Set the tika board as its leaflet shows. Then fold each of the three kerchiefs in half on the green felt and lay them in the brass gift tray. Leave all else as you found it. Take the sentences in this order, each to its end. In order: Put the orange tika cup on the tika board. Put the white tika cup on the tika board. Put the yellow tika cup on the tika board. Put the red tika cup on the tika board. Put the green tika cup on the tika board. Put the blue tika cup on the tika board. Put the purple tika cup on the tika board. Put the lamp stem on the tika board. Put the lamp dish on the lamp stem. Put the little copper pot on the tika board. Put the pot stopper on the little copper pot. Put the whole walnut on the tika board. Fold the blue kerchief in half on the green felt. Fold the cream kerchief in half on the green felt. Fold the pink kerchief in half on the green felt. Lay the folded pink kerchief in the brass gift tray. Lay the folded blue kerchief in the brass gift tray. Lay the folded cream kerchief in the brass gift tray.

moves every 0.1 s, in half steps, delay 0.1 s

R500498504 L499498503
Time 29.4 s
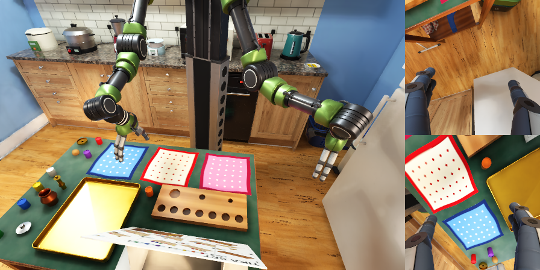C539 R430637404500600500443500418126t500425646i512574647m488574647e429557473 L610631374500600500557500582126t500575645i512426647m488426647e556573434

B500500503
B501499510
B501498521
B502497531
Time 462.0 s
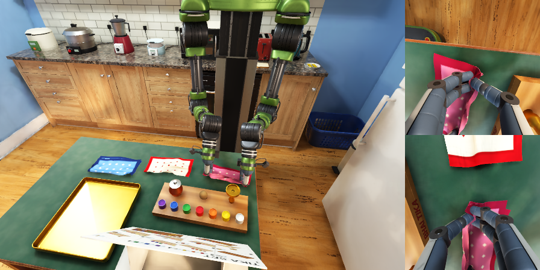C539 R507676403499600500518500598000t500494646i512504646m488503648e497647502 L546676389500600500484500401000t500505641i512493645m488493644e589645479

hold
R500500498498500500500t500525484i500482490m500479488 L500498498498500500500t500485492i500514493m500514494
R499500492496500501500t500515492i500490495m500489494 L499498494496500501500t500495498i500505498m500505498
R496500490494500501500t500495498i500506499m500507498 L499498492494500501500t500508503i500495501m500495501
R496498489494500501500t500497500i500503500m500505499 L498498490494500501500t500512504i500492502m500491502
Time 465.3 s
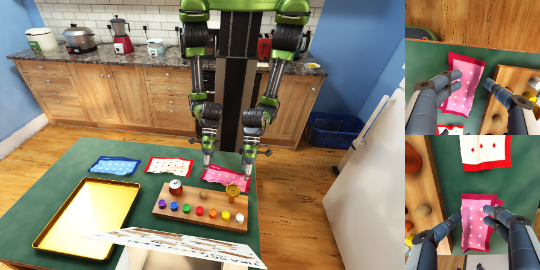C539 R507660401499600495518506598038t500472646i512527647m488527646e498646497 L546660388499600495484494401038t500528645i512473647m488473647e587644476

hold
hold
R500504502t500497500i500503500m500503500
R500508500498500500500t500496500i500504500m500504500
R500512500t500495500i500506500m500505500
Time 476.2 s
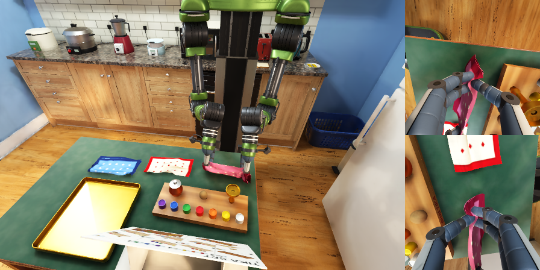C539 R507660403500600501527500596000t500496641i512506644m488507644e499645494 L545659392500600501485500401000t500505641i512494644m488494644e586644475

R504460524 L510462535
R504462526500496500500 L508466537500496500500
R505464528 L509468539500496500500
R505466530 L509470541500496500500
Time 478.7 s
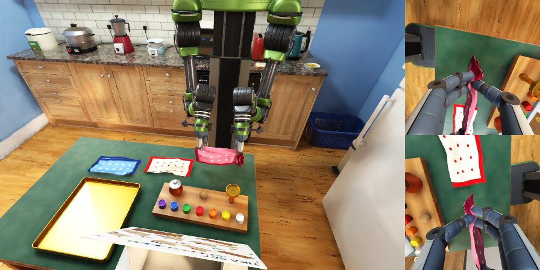C539 R497646413499600500523500597000t500496641i512506644m488507644e487646495 L537646406499600500491500400000t500505641i512494644m488494644e575645480

B512446500
B513441500
B514438500
B515434500
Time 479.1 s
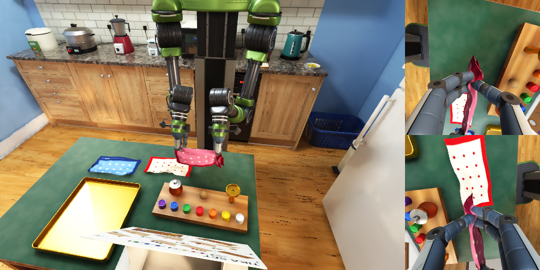C539 R477646412499600500523500597000t500496641i512506644m488507644e464646494 L517646405499600500491500400000t500505641i512494644m488494644e551645479

B515432499
B515431499
B515431500
B516431500
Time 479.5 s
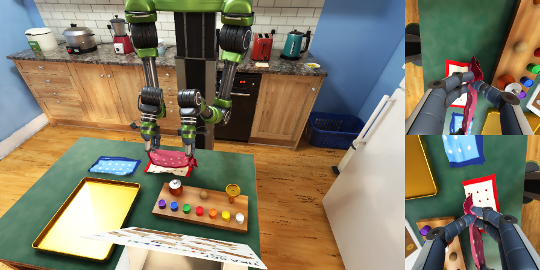C539 R444647410500600500524500597000t500496641i512506644m488507644e434646492 L483647403500600500491500400000t500505641i512494644m488494644e522645477

B515433500
B514436500
B513440500
B513445500
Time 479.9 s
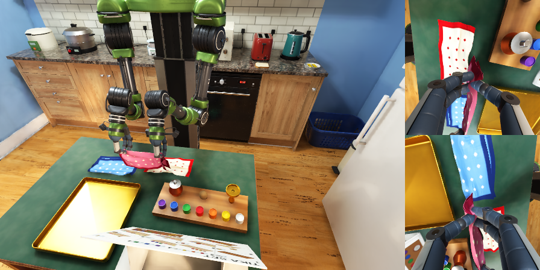C539 R414647409500600500524500597000t500496641i512506644m488507644e405646491 L453647402500600500491500400000t500505641i512494644m488494644e492645476

B512450500
L504500501 B510456500
B508463500
B507470500
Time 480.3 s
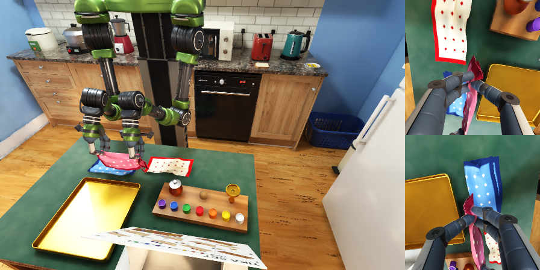C539 R391647407500600500524500597000t500496641i512506644m488507644e382646490 L431647401500600500491500400000t500505641i512494644m488494644e469645474

B505478500
B503486500
hold
hold
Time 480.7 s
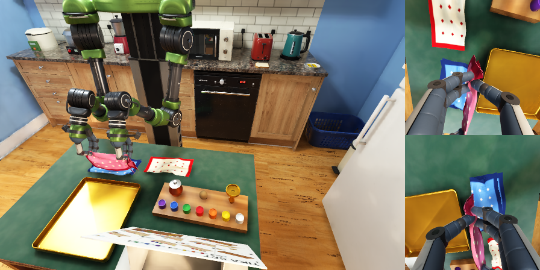C539 R381647407500600500524500597000t500496641i512506644m488507644e372646489 L421647400500600500491500400000t500505641i512494644m488494644e459645474

hold
hold
hold
hold
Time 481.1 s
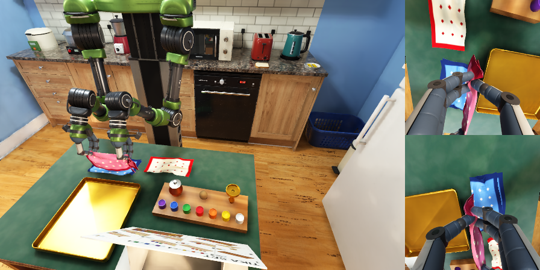C539 R381646407499600500524500597000t500496641i512506644m488507644e371646489 L421647400500600500491500400000t500505641i512494644m488494644e459645474

hold
hold
R501496496 L501498496
R500496486 L502496486
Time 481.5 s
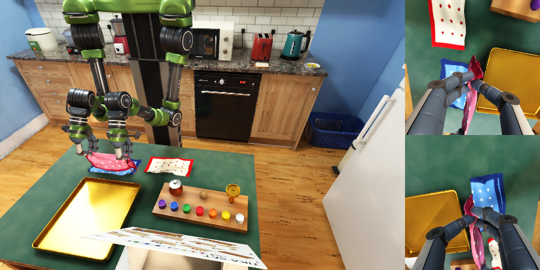C539 R381647407500600500524500597000t500496641i512506644m488507644e371646489 L420647400500600500491500400000t500505641i512494644m488494644e459645474

R500494474 L500494474
R498494462 L498492462
R498494450498498500500 L498492452498500500500
R496492442 L496490444
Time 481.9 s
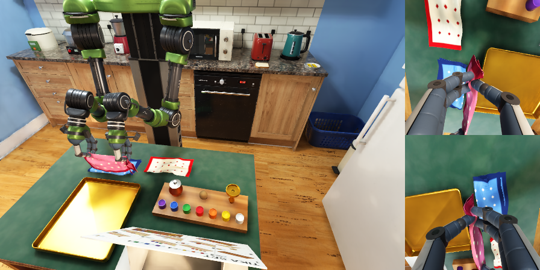C539 R381646403500600500524500597000t500496641i512506644m488507644e372645486 L420646397500600500491500400000t500505641i512494644m488494644e458644471

R495492438 L497492438
R493492436 L495492436496500499500
R491494437496500499500 L493494436
R491496437 L491496437
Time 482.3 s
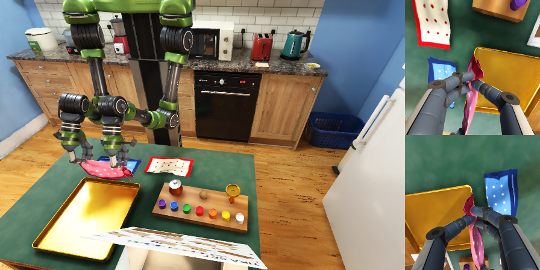C539 R380645393499600500523500597000t500496641i512506644m488507644e372642479 L420645387500600499491499400000t500505641i512494644m488494644e455642464

R491496437 L491496437496500501500
R491498437496500501500 L489498437
R489498437496500501500 L491498437494500501500
R489500435494500501500 L491500435
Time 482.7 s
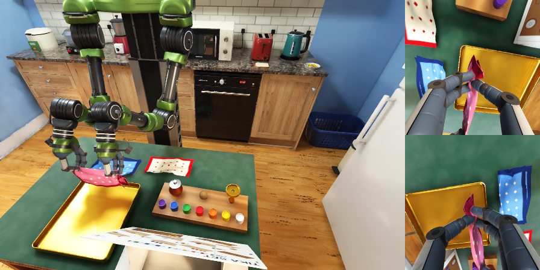C539 R378645383500600498523502597000t500496641i512506644m488507644e372638472 L418645376500600498491498400000t500505641i512494644m488494644e453638458

R489500437 L491500437494500501500
R489500437494500501500 L489500435
R489500437494500501500 L489500437494500501500
R489500437494500501500 L489500437
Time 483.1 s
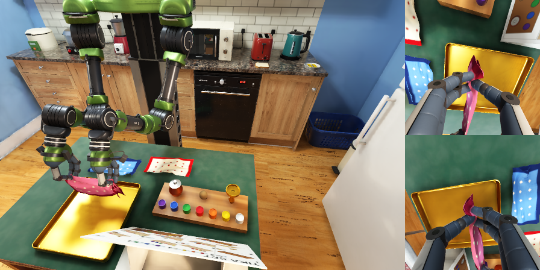C539 R377645372499600496523504597000t500496641i512506644m488507644e372635465 L417645366500600496491496401000t500505641i512494644m488494644e451635452

R489500435494500501500 L489502437494500501500
R491504435494500501500 L491504437494500501500
R491508435494500501500 L491508435494500501500
R491514437494500501500 L491512437492500501500
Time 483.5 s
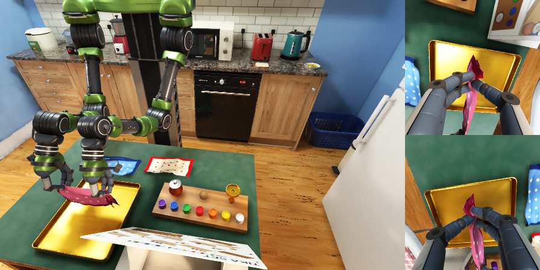C539 R375645362499600493523507597000t500496641i512506644m488507644e372630459 L415645355499600493491493401000t500505641i512494644m488494644e450630446

R490516443494500501500 L490516441
R491518449492500501500 L491518449492500501500
R492520455492500501500 L493522457492500501500
R494522463492500501500 L494522463492500503500t500483491
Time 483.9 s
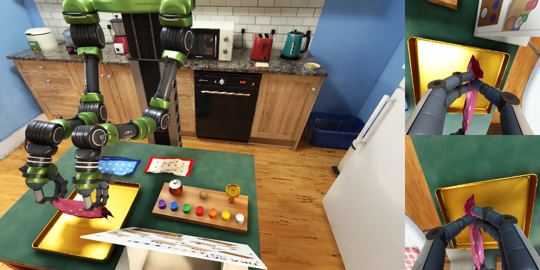C539 R374648351498600491523509597000t500496641i512506644m488507644e371626454 L413648345499600490491490401000t500505641i512494644m488494644e448626441

R495524470494500501500 L495524472
R497526480494500501500 L497526480494500501500
R499528494 L499528494m500515493
R501530508 L501530508i500515493
